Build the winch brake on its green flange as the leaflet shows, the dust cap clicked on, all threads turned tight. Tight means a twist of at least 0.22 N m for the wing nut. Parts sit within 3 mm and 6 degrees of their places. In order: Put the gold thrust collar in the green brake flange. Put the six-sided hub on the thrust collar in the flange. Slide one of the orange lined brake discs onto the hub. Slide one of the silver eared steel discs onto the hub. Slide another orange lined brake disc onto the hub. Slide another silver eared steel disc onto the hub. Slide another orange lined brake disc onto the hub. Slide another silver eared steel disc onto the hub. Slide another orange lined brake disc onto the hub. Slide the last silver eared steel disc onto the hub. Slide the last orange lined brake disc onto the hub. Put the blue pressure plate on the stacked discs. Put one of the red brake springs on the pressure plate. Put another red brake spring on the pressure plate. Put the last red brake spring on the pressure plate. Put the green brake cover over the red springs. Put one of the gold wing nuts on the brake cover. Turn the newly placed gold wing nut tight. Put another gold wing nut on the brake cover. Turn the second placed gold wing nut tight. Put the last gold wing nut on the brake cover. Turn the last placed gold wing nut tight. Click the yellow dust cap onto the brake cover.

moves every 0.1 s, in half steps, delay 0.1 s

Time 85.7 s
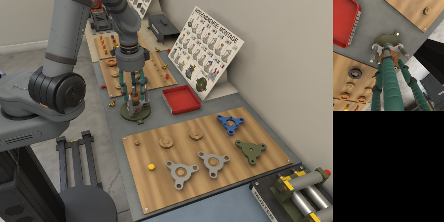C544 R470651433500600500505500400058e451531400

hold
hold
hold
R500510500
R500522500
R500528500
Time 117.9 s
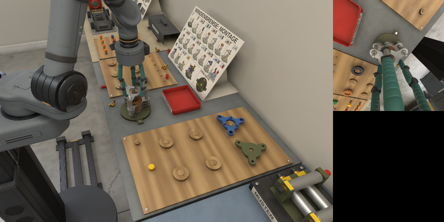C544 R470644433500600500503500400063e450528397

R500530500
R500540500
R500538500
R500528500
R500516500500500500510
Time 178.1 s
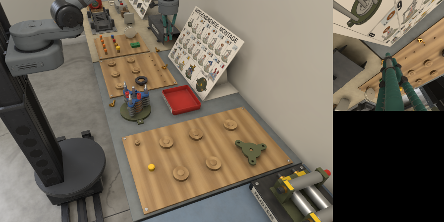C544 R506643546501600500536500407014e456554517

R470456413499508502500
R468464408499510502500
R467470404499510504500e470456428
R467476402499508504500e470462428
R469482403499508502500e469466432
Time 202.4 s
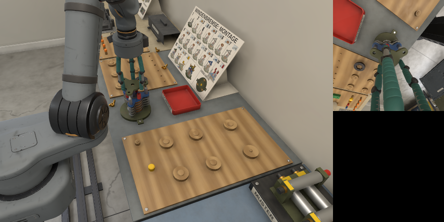C544 R470636432501600501504501400063e459531382

R502504501
R502506501
R500508500
R500510500
R500510500
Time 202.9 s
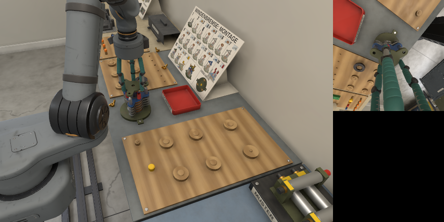C544 R471638432501600501503501400063e460532383

R500514500
R500500500
hold
hold
hold
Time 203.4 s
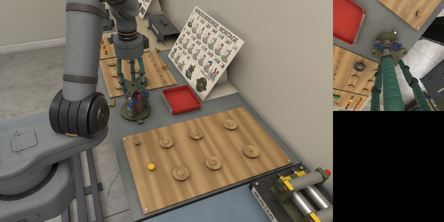C544 R471638433501600501504501400063e459532383

hold
hold
R500494500500502500500
R500488500
R500490500
hold
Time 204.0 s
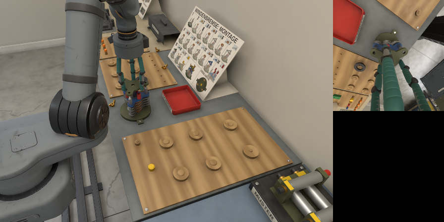C544 R471637433501600501503501400063e459531382

hold
hold
R499502502
R499506502499500502500
R499508502497500501500
R499508502
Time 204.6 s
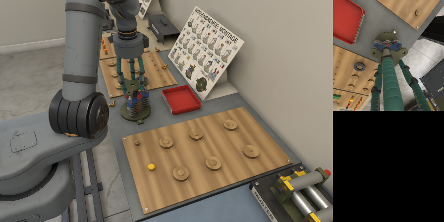C544 R470637433500600501503501400063e459532383

R499508502
R500508500
R501510498
R500510500
R500508500
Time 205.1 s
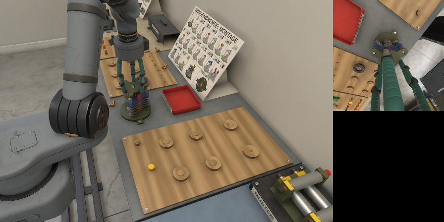C544 R471640433500600500503500400063e460533384

R500508500
R500508500
R500508500
R500508500
hold
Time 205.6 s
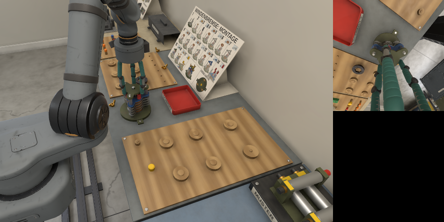C544 R471642433500600500503500400063e460534386

hold
R500500500500500500510
hold
hold
hold
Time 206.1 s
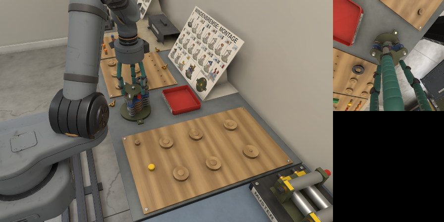C544 R471642433500600500503500400074e460534386

R500496500
R500474500
R500448500500500500464
R498426499
R498412499
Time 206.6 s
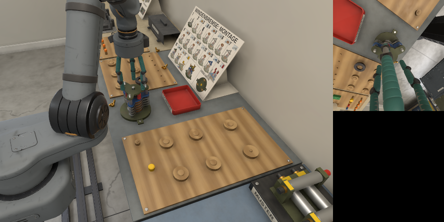C544 R471635433500600501503501400071e459532383

R500402500500502500500
R500394500
R496390501
R486400504
R453438517497502501500
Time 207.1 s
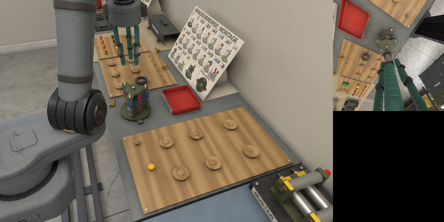C544 R470607433500600502502502400037e456526375

R420480528
R408524532
R416556528
R438582518500502500500
R460596513
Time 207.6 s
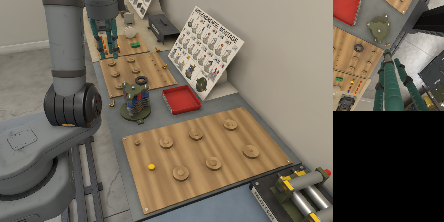C544 R450609440500600500501500400037e448526380

R475606507
R486610504502502501500
R493610502
R497608501501502503500
R500598500
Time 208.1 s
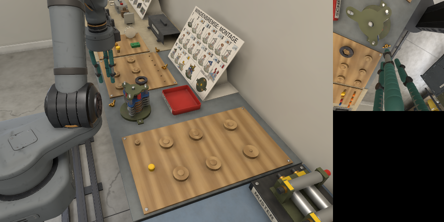C544 R444638441500600500499500400037e445532390

R502582501502502501500
R502558501
R503538499
R503518499
R500506500
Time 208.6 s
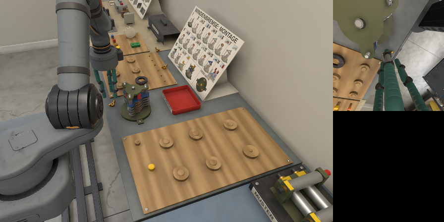C544 R445655441500600500498500400037e446540399

hold
hold
R500522500
R500544500
R500556500
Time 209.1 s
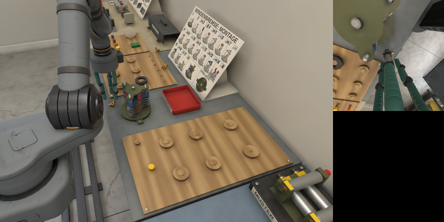C544 R444659441500600500498500400037e446541400

R499552502
R500538500e502528513
R500522500
R500510500
R500502500500500500500
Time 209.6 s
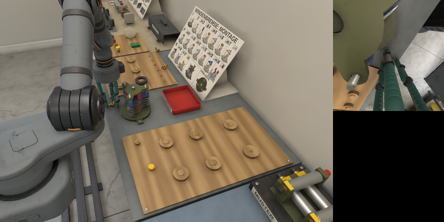C544 R444669441500600500498500400037e446548405

hold
R500500500500500500463
R500500500
hold
hold
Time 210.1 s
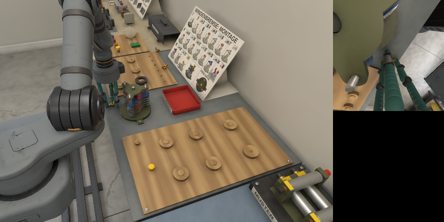C544 R444669441500600500498500400030e446548405

hold
hold
hold
hold
hold
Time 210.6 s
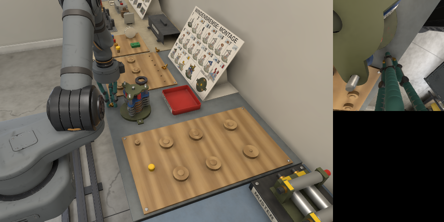C544 R444669441500600500498500400018e446548405

hold
R500482500
R500464500
R501446498
R501436496
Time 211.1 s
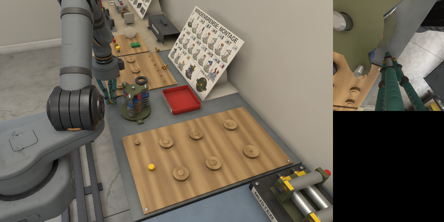C544 R444664441500600500498500400018e446546403

R506424495
R511414493
R515410486
R521412479498498499500
R534422471
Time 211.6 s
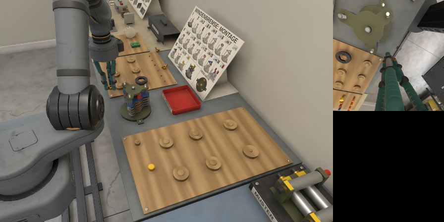C544 R447642439500600501498501400018e447534392

R545434462
R557454451
R563476444
R561500445
R554518454
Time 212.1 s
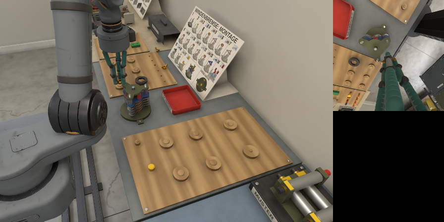C544 R461629427500600501499501400018e453527376

R537526469
R522526484500498500500
R509520492
R503516497
R500508500
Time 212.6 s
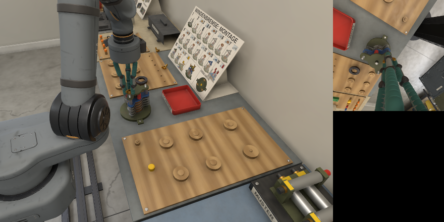C544 R468635421499600500500500400018e458527373

hold
hold
hold
R500502500
R497504501
R497506501
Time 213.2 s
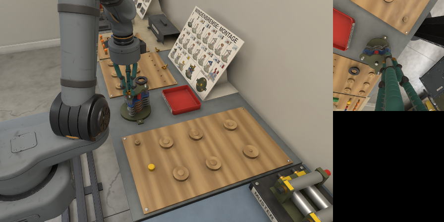C544 R468636421500600500500500400018e458527373

R497508501
R500510500
R500510500
R501508498
R500506500
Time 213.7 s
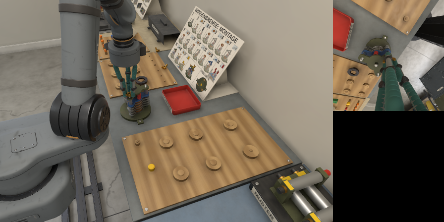C544 R468638421500600500500500400018e459528375

R500504500
R500502500500500500500
hold
hold
R500502500500546500500
R500502500500592500500
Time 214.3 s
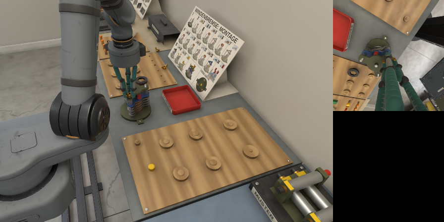C544 R468639421500600500500500400018e458528375

R500504500500610500500
R498504499500606500510
R498504499500568500509
R499502497
hold
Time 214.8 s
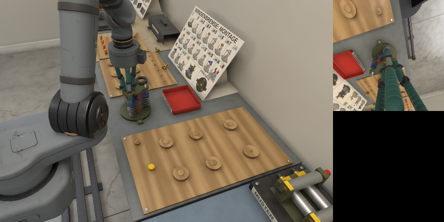C544 R468639421500600500427500432025e458528376

R502494501
R502476501
R503458497500500500473
R505470476
R509492459
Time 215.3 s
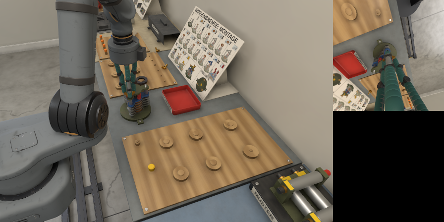C544 R468634421500600500426500433024e457526374

R508500469
R502504488
R500514500
R495524503500498500500
R476518509500488500500
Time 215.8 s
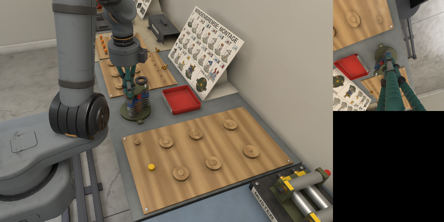C544 R469634415500600500426500433002e458525369

R459506523500476500500
R470500543500472500500
R491500558501470503500
R526500552504468501500
R552500527502470501500
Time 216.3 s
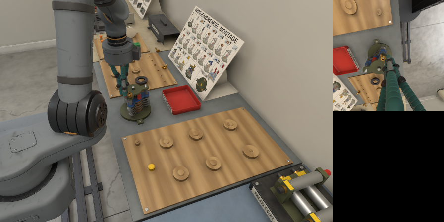C544 R463637422500600499440499420002e455527377

R556500488502470501500
R543500455502470501500
R508500442501470498500
R472500447499470497500
R446500477498470499500
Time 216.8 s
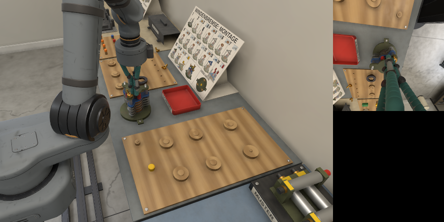C544 R473637419500600501465501406002e460527373

R444500512497470501500
R465502539497470503500
R490502560499470504500
R526500550502470501500
R551500524504470499500
